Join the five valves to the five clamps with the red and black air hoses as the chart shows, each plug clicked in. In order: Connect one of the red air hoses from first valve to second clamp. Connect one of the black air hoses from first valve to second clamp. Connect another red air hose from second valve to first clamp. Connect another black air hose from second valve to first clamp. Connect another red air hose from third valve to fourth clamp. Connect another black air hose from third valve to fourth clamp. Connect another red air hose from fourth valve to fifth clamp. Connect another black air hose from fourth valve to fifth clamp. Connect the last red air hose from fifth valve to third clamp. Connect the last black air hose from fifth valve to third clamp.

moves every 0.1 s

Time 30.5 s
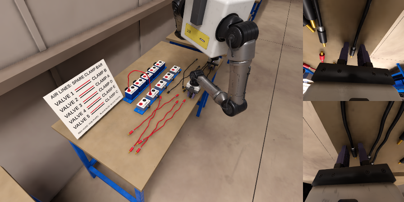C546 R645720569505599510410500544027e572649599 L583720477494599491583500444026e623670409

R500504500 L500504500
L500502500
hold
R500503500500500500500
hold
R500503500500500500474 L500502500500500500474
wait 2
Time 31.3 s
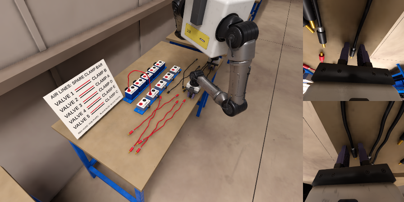C546 R645720569504600509410500544027e573649598 L583720477494599492583500444021e623670409

hold
hold
hold
hold
hold
R499502500 L501501500
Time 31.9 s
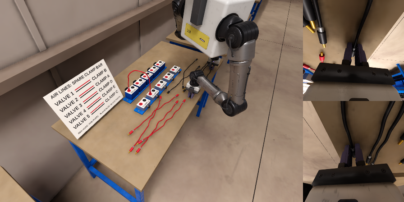C546 R645720569504599509410500544013e573649598 L583720478494599492583500444013e623670409

R499497500 L501496500e497500498
R498490500 L500490499500500500500
R493482502497499497500 L498486498503498499500
R486478504494497494500 L497487496507495498500
R476474505491496493500 L496486494510493498500
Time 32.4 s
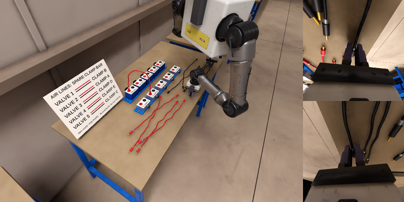C546 R640712570510599504409508541013e567646603 L582715476496600498585502448013e623670407

R468472504489496492500 L495485490512492498500
R460471502488496493500 L494484488513491498500
R454473499488495495500 L493483487513490498500
R450476496487495497500 L494483485513490499500e509488475
R448481492487495498500 L495485483512490499500e509486473
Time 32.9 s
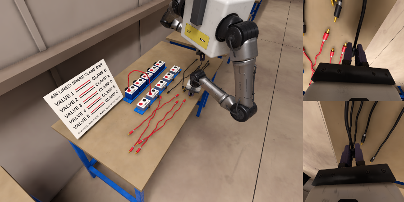C546 R617698570521597484408525530013e542632614 L579706469497598521593510465013e629665396

R446487488486495500500 L495488482512489499500
R446491485485494501500 L495490482512489499500
R447496484485494502500 L495492481511489499500
R447499481485493502500 L494494481511489499500
R446502479484492502500 L492495482511488500500
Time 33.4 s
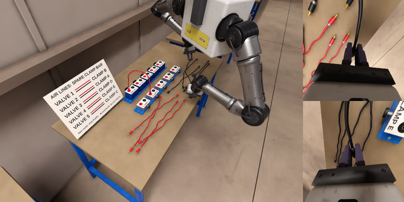C546 R589695561522589461405529511013e523612619 L576701460493591540598513487013e635656383

R447503477483492502500 L491496483511488501500
R449502475484492501500 L489497485511488501500
R451502473484491500500 L487498488511488502500
R452500471484491498500 L484498491511487504500
R453499470485490497500 L482497494512487505500
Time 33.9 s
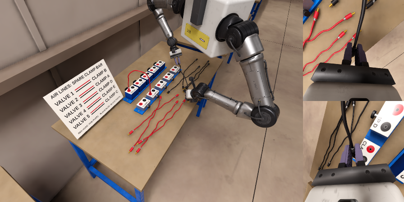C546 R562695547531575441405529487013e515602619 L569699453478581555598517514013e640648375

R455497468485489496500 L480498496512488505500
R455497466486488495500 L477498498512488506500
R456496465486488495500 L475497501512487506500
R458495465487488495500 L473496503512487506500e498506506
R460495465487488495500 L473497506512488507500
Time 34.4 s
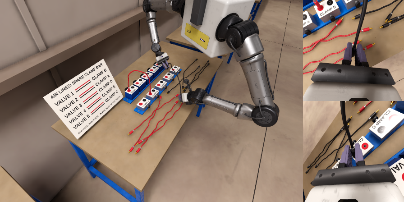C546 R539693529551555433414531459013e506605613 L556698453457564564589521540013e640649376

R459494463487488495500 L471496508512488507500
R460493463486488495500 L471496511512488506500
R459491464486489496500 L471496513512488506500
R458490466487490497500 L471495514511489507500
R457490468487491497500 L470495515511490506500
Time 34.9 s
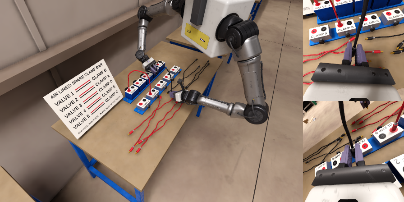C546 R517689510568534435427523436013e497617601 L541696460437543564576520562013e638657386

R454489470487492497500 L469494518512490506500
R452489473487493498500 L469494520512489506500
R452490477488494499500 L470494522511489505500
R451491478488494500500 L470495524512490505500
R452494477489495500500e482512462 L470496525511490505500
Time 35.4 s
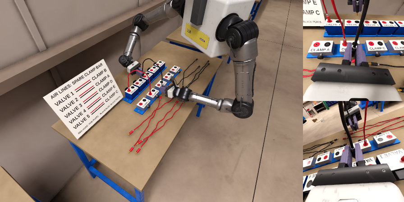C546 R491684497577517438436509423013e488626584 L524693471422523558561511578013e632667404

R454498474490495501500 L471499524511490504500
R463503474492495501500 L476503525510490503500
R474509474495495500500 L480505522508490502500
R486513479497495500500 L485506518506492501500
R494513485499496500500 L490506512504495500500
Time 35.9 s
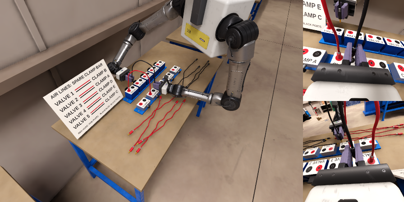C546 R476687484582510444444500417013e481634561 L513695482412511546547501588013e624672422

R499512492 L495507506502497500500
R501510497 L499508502
R501507500 L500506500
R500504500 L500503500
hold
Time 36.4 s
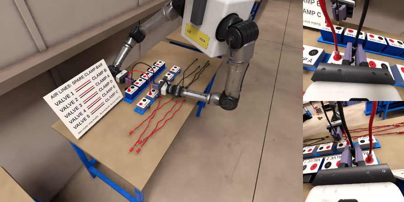C546 R475690483583510445444500417013e482636556 L512697483411510545545500589013e622673424

hold
L500500500
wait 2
R500506501499499499500 L499505500
R500511502 L499510500501500501500
R501510500499500499500 L499509499
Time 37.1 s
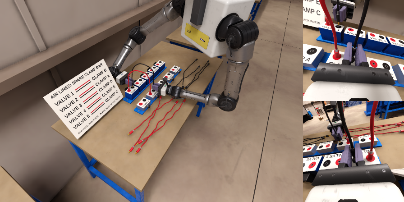C546 R476693483583509445445500416013e482638554 L512700483411509545545500589013e620673421

R500505500 L500506499
R500503501 L500503501
R500502500 L500503501
R500502499 L500502500
R500503500 L500503500
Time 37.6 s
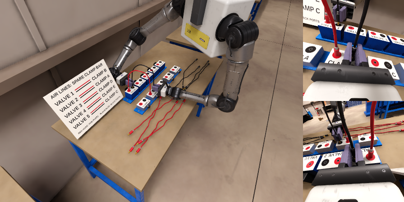C546 R475695483583509445445500417013e483639552 L511702483411509545545499589013e618673420

R500504501 L500504500499501500500
R500504501501500500500 L500504500
R500504501 L500504500
hold
hold
hold
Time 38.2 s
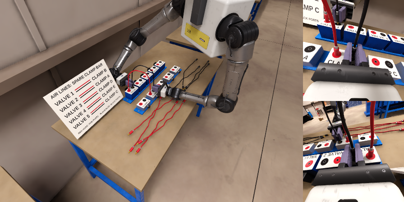C546 R475696483583508445445500417013e483640551 L511702484412509546546500589013e617673419

R501505501 L501505500
R501507501 L501507500
R501508501501500501500 L501509500500500499500
R501509501 L502510500499500498500
R501510502 L502511500
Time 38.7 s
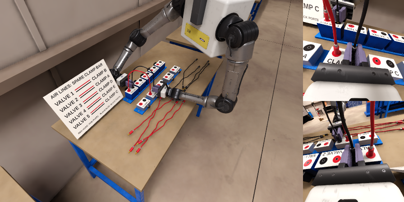C546 R475698483583508445445500416013e484640549 L512704484411509545546500589013e616673418

R502511502502500502500 L503511500499501498500
L503508500
hold
hold
R501504501501501501500 L501504500499500499500
R500500500500501500500 L500500500500499499500
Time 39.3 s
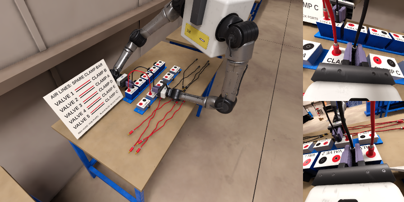C546 R475698483583508445445500417013e484641549 L511705484412509546546500589013e615673417

hold
L500499500500500500500
hold
hold
R500500500500500500514 L500500500500500500514
hold
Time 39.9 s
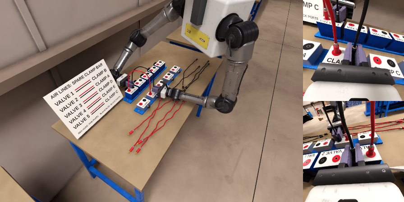C546 R475698483583508445445500417013e484641549 L511705483411509545546500589013e615673418

hold
hold
hold
hold
R500500500
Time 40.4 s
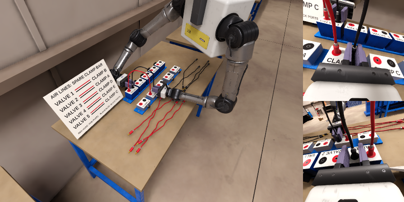C546 R475698483583508445445500417027e484641549 L511705483411509545546500589013e615673418

hold
hold
L500500500
R499500501 L501500499
R494499504 L506499496
R489497507 L511497494
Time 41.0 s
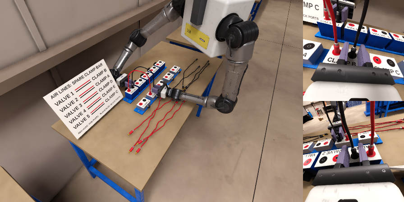C546 R474698484583508445445500417027e484641549 L512704483411509545546500589027e616673417

R490498506500504502500 L510497494498501500500
R493499504499508504500 L506498494497503499500
R494500504499511505500 L504498494496505498500
R494499502500514506500e502493529 L503497492495506498500
R494497502500516507500 L504497489494507498500
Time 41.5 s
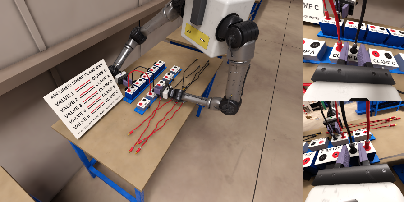C546 R470697486573513433433495426027e484639558 L516703479415514550551504586027e620672412

R494497504501517507500 L504496488493507497500
R494496505502518507500 L504497487492507497500
R496496505503517507500 L503497487492508497500
R498495506504517507500 L501496484492508497500
R501495506504517506500 L500495482492508497500e495494477
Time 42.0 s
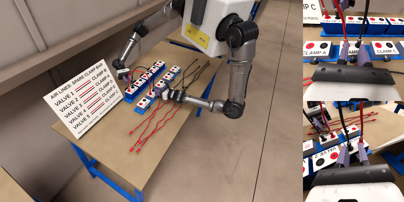C546 R468695488546525415414487450027e489634577 L518701472423526559563512577027e621669404

R505496509506517505500 L500496481491507496500e493493476
R509497510507517505500 L499497479490507496500e492493476
R513497512509516505500 L497497478490507495500
R519498514510516504500 L496497476489508494500
R526497516511515502500 L494498473488508493500
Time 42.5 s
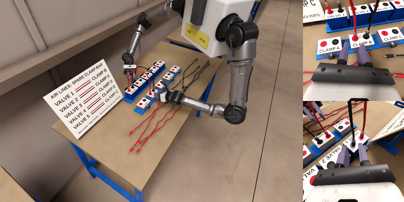C546 R474693494516541410404484476027e496625594 L517699461435544562574519564027e617665391

R531497518511515501500 L491498470488507492500
R535495521511515500500 L488498466487506491500
R538492524511514498500 L486498463486506491500
R534488525511512496500 L484498460485507490500
R527486524510511494500 L481498459485507490500e467480473
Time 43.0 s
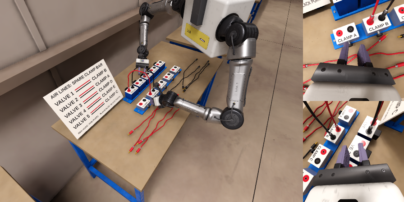C546 R492689506495559419401489498027e500611606 L511698442452568555585520549027e604658378

R519485520508508493500 L479497459487508491500
R515486514507505491500 L480497461488509492500
R512485503505503489500 L482497462489510493500
R511485491503501489500e488489493 L482497463490510494500
R517485479503498487500 L483498461490511496500
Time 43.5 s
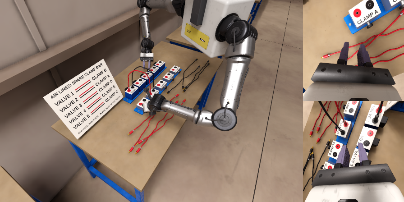C546 R500681510498568427400505508027e496599607 L500697421470584545594517530027e588648367

R525485472504496485500 L484499459489513497500
R530488470507494485500 L486500460490513497500
R534493474510493486500 L487501463491511498500
R535498480512492488500 L490502468491510499500
R535502484513492489500e470504454 L492501471492510500500
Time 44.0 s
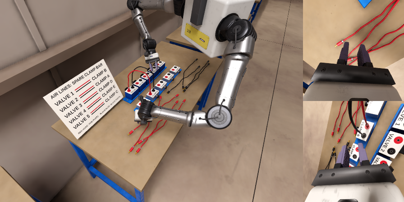C546 R516676497523575439405530501027e478597588 L493697401483592535599516506027e579640363

R535506486514492490500e477513454 L493502473492510500500
R537510486515493490500e481520453 L494503474492509499500
R538513485515493492500e483523446 L494504476492509499500
R538515484516493494500e485524437 L493504476492509500500
R535519480517494497500e490526429 L493506476491510500500
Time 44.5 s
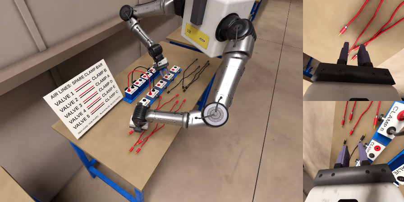C546 R536682489542584465411545499027e468607560 L490699388489596524598515486027e573636362

R531523475517495500500e497527424 L492507476490511500500
R516526469516497505500e502522427 L492508478489512500500
R499527466514499510500e506514434 L493510480489511500500
R484526467512501514500e507506445 L493511484490510499500
R474525469510503516500e507501454 L493510488491510499500
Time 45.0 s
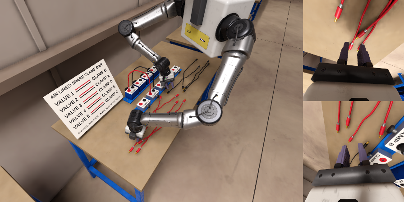C546 R541695473533594492406533507027e469617524 L486703376493599507593509464027e567633364

R468523473508504516500 L494510491492509499500
R467522477508504516500 L495511492492508499500
R471520483508503514500 L495509493493508500500
R476518488507503511500 L496508494493507500500
R484514494506502508500 L498506496495505499500
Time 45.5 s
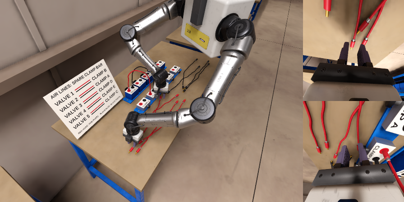C546 R526707462507600505401506516027e473617508 L483708372494600494586502450027e562634367

R491510498505501506500 L498505499497504499500
R495506500 L499503499498502500500
hold
R499501500
R500500500500500500500
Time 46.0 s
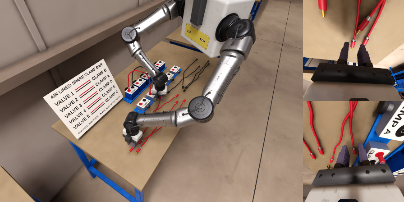C546 R523710461502599510401500517027e474618505 L482710372494599491585500447027e561634368

hold
R500500500
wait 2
R501507499498503501490
R501515498497505501500e505518510
R501520499497503501500e508526516
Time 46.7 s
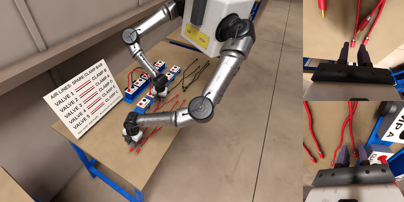C546 R523714461501600507402500521027e476621506 L483710371494599491585500447027e561634368

R500520500497501501500
R500516500
R501510500
R505505501500502500500
R509501502500504500500
